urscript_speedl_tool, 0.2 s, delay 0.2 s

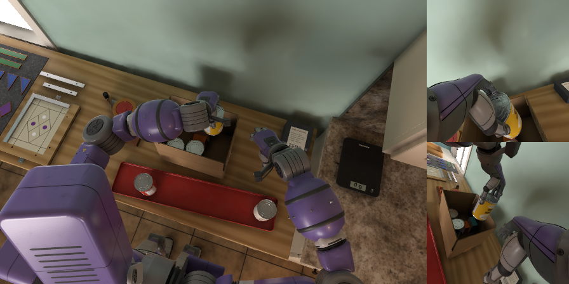R 150 855 277, 1 100 0, -29 0 96, 84, tips 15 -3 124, 21 96 126, 4 96 125, -13 97 122. L 8 859 410, 15 99 -3, -9 -2 -100, 65, tips 15 -7 124, 21 -86 125, 4 -88 126, -12 -82 121. Base. Camera 1219, 1 94 34, 100 -1 0

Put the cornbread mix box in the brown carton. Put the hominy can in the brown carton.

speedl(in_tool([0.001, -0.006, -0.002, -0.02, 0.01, 0.02]), a=5) # right
rq_move(31) # right
set_thumb([0.000, 0.000, 0.000]) # right
set_index([0.000, 0.000, 0.000]) # right
set_middle([0.000, 0.000, 0.000]) # right
set_ring([0.000, 0.000, 0.000]) # right
speedl(in_tool([-0.012, -0.005, 0.210, 0.00, 0.00, 0.00]), a=5) # left
rq_move(123) # left
set_thumb([0.005, -0.007, -0.005]) # left
set_index([0.000, 0.000, 0.000]) # left
set_middle([0.000, 0.000, 0.000]) # left
set_ring([0.000, 0.000, 0.000]) # left
set_base([0.000, 0.000, 0.00])
